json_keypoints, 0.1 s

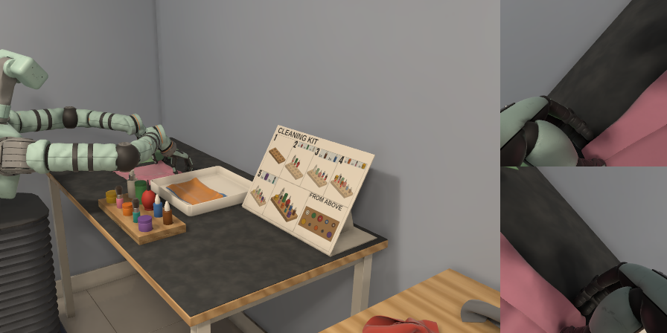R 717 -141 814, 5 0 -100, 100 0 5, 25, tips 13 19 105, 18 57 106, 3 57 105. L 721 61 814, 5 0 -100, -100 1 -5, 23, tips 13 -21 104, 17 -57 105, 3 -57 106. Base. Camera -134 -1801 1461, 55 77 -32, 82 -58 0
{"right": {"points": [711.2, -140.9, 934.3, 694.6, -141.1, 813.3, 739.5, -141.3, 815.5], "thumb": [12.8, 19.2, 104.5], "index": [17.5, 56.6, 105.6], "middle": [3.3, 56.9, 105.1]}, "left": {"points": [714.3, 61.3, 933.7, 699.0, 61.5, 812.7, 742.3, 61.1, 815.0], "thumb": [12.7, -21.0, 104.3], "index": [17.5, -57.0, 105.0], "middle": [3.2, -56.9, 105.6]}, "base": [0.0, 0.0, 0.000]}

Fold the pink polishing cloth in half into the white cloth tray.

{"right": {"points": [721.2, -141.1, 931.6, 705.9, -141.3, 810.6, 748.7, -141.5, 812.8], "thumb": [11.8, 21.9, 104.5], "index": [17.9, 57.3, 105.9]}, "left": {"points": [723.7, 60.7, 932.1, 708.8, 60.9, 811.1, 751.2, 60.5, 813.4], "thumb": [12.6, -22.0, 104.2], "index": [17.5, -56.3, 104.9], "middle": [3.2, -57.5, 105.1]}, "base": [0.0, 0.1, 0.000]}
